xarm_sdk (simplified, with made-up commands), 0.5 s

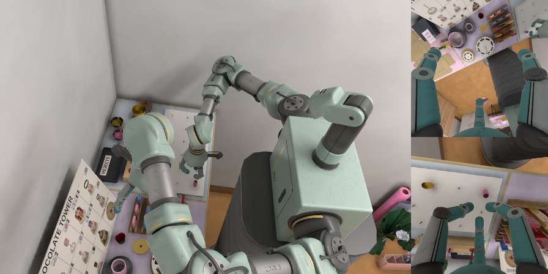R 329 -252 100, 0 0 -100, 44 90 0, 26, tips 0 -21 147, 18 11 147, -18 10 147. L 446 99 519, 0 0 -100, 0 -100 0, 142, tips 0 82 147, 71 -41 147, -71 -41 147. Base. Camera 381 515 1291, -6 -62 -78, -99 -4 11
right.set_servo_cartesian([329.2, -252.0, 99.9, 180.0, 0.2, 154.0])
right.set_gripper_position(157)
right.move_thumb(0.0, -21.1, 146.9)
right.move_index(18.3, 10.8, 146.6)
right.move_middle(-18.4, 10.4, 147.0)
left.set_servo_cartesian([446.2, 99.1, 519.4, -180.0, 0.2, 0.2])
left.set_gripper_position(850)
left.move_thumb(0.0, 82.0, 146.6)
left.move_index(71.1, -41.0, 146.5)
left.move_middle(-71.1, -41.0, 146.5)
base.move(0.0, 0.0, 0.0)

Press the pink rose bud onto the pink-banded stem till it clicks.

right.set_servo_cartesian([312.4, -236.7, 79.8, 179.9, 0.1, 154.0])
right.set_gripper_position(155)
right.move_index(18.2, 10.8, 146.7)
right.move_middle(-18.4, 10.3, 147.0)
left.set_servo_cartesian([446.2, 99.3, 519.4, -179.9, 0.2, 0.2])
base.move(0.0, 0.1, 0.0)
